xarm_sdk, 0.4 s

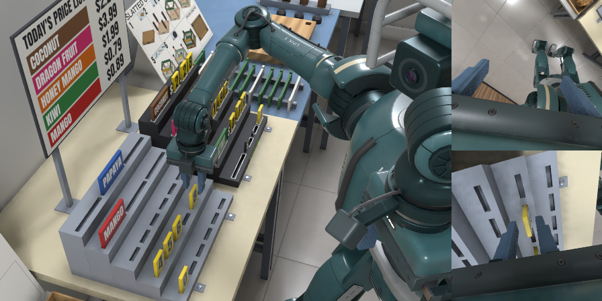R 391 -283 116, -1 -1 -100, -86 51 0, 28. L 269 319 543, 0 0 -100, 0 -100 0, 110. Base. Camera 516 598 1025, -17 -73 -67, -98 21 1
right.set_servo_cartesian([390.5, -283.5, 116.5, 179.8, -0.6, -121.0])
right.set_gripper_position(215)
left.set_servo_cartesian([268.8, 318.6, 543.0, 180.0, -0.1, 0.0])
left.set_gripper_position(850)
base.move(0.0, 0.0, 0.0)

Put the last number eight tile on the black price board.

right.set_servo_cartesian([393.3, -280.8, 93.6, 180.0, -0.3, -120.9])
left.set_servo_cartesian([268.5, 318.2, 543.1, 180.0, -0.1, 0.0])
base.move(-0.1, -0.1, 0.0)
